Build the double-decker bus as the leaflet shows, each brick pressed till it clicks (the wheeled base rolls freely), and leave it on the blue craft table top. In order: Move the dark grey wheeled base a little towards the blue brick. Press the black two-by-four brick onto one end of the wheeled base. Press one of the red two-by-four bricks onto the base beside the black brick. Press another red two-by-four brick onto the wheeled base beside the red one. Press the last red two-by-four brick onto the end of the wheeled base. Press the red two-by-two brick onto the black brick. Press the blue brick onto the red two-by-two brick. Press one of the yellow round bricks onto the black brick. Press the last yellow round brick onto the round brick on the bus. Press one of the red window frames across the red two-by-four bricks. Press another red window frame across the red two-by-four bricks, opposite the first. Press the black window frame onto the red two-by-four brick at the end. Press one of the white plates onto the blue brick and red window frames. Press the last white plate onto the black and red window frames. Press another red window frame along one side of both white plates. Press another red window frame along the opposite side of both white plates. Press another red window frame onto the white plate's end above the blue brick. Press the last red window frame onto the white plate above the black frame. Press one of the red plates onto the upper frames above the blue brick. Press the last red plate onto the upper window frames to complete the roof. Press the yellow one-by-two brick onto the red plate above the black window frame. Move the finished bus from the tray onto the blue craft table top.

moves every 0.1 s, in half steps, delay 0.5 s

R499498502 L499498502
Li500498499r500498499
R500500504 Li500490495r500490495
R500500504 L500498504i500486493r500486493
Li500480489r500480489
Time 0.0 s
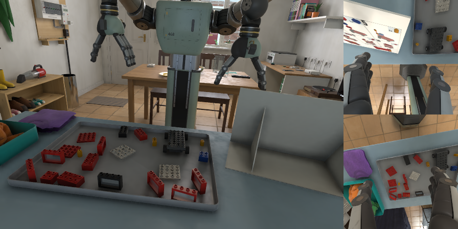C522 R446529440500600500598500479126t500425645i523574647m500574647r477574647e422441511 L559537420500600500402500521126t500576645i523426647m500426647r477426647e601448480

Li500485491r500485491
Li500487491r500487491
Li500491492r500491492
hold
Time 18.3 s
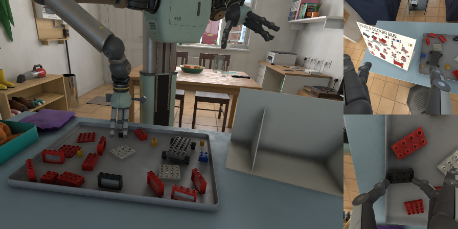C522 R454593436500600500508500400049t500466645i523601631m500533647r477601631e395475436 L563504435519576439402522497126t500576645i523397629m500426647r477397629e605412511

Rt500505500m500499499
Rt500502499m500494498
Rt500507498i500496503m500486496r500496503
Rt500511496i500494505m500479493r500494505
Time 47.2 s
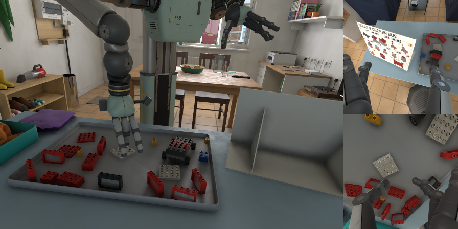C522 R460581388500600501542501409051t500465645i523603629m500534647r477602630e407472425 L563504435519576438402522497126t500576645i523397629m500426647r477397629e605412510

R477506497497518501500
hold
R501498503500500500500
R501498503
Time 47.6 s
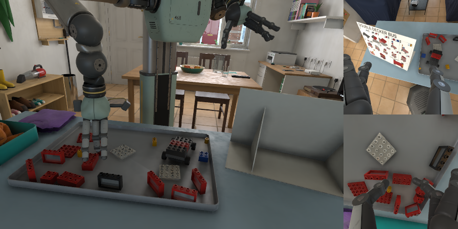C522 R443583384500600501512501401051t500465645i523603629m500534647r477602630e401472430 L563504435519576438402522497126t500576645i523397629m500426647r477397629e605412510

hold
hold
R500508500
R500520500499502502500
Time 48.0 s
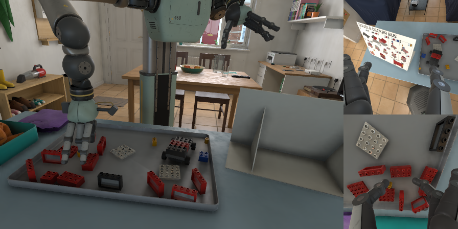C522 R440584383500600500504500400051t500465645i523603629m500534647r477602630e400472431 L563504435519576439402522497126t500576645i523397629m500426647r477397629e605412510

R500528500
R502528501500502500500e516504486
R502524501
R502518501
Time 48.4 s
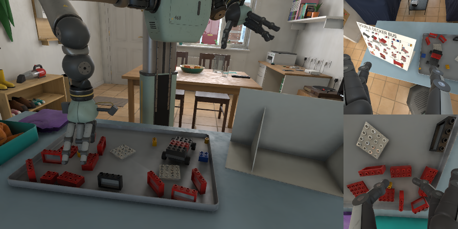C522 R440585383500600500505500400051t500465645i523603629m500534647r477602630e400472431 L563504435519576439402522497126t500576645i523397629m500426647r477397629e605412510

R500512504
R500506504
hold
hold
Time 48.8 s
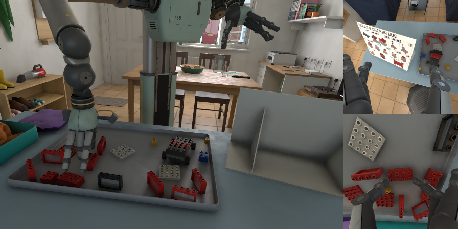C522 R440591382500600500503500400051t500465645i523603629m500534647r477602630e403474428 L563504435519576439402522497126t500576645i523397629m500426647r477397629e605412510

Rt500502500m500498500
Rt500505500m500495500
Rt500505500m500495500
Rt500505500m500495500
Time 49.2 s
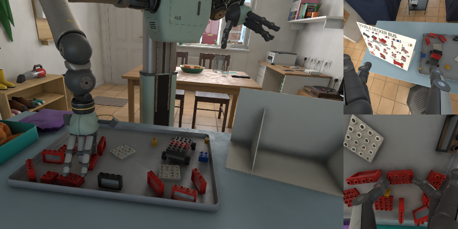C522 R440593383500600500503500400051t500465645i523603629m500534647r477602630e404474428 L563504435519576438402522497126t500576645i523397629m500426647r477397629e605412510

R499498502t500501500m500498500
Rt500506499i500498502m500490498r500498501
R501496503t500508498i500495504m500489497r500494505
R507490504t500509498i500494505m500488497r500494505
R514482507500498500500t500507498i500494505m500490497r500494504
R527470512498492499500t500506499i500494505m500492498r500494505
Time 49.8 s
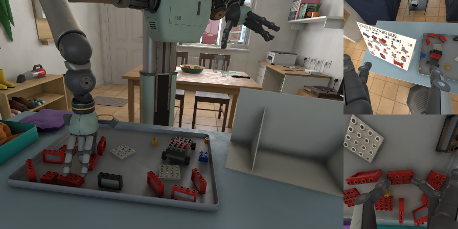C522 R440593382500600500503500400043t500469645i523603629m500529647r477602630e404474428 L563504435519576439402522497126t500576645i523397629m500426647r477397629e605412510

R543464518498484499500t500505499i500494505m500494499r500493505
R558462524500474500500i500493505r500493504
R571466528502466501500i500493504r500493504
R575470528500464500500i500496503r500493504
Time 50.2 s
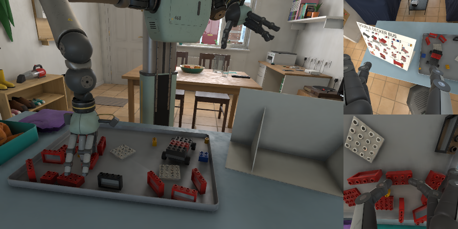C522 R442592383500600500504500400036t500471645i523597633m500525646r477596634e403474428 L563504435519576439402522497126t500576645i523397629m500426647r477397629e605412510

R575474528500464500500i500496503r500495503e535490473
R578478532500464500500i500496502r500494503
R578480532500464500500i500501499
R578484532500464500500
